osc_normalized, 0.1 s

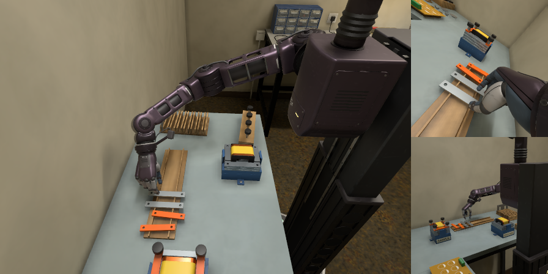R 509 98 59, -20 3 -98, -1 100 3, 16, tips 13 19 105, 13 59 106, 5 36 62, -8 34 55, -18 33 50. Base. Camera 341 542 662, 4 -75 -66, -100 -5 1

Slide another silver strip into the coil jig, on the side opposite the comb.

[-0.009, 0.002, -0.050, 0.000, 0.000, 0.000, 0.61, 0.000, 0.000, 0.000, 0.000, 0.000, 0.000, 0.000, 0.000, 0.000, 0.000, 0.000, 0.000, 0.000, 0.000, 0.000, 0.000, 0.000, 0.000]
